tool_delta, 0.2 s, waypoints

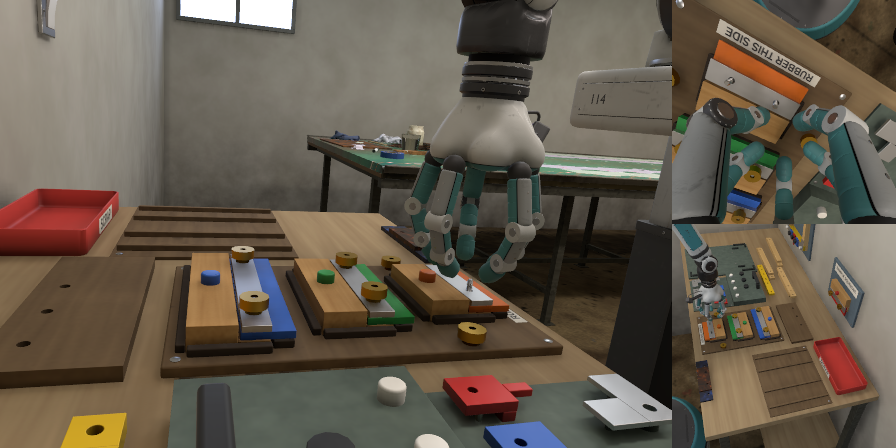R 139 131 460, 0 100 0, -19 0 -98, 47, tips 0 -36 147, 27 -9 147, 17 24 147, -17 23 147, -28 -9 147. Base. Camera 195, 2 23 97, 100 -8 0

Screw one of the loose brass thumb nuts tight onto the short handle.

R501506500500500485490t500507500i496501499m497496499r503496499l505501499 B500500500
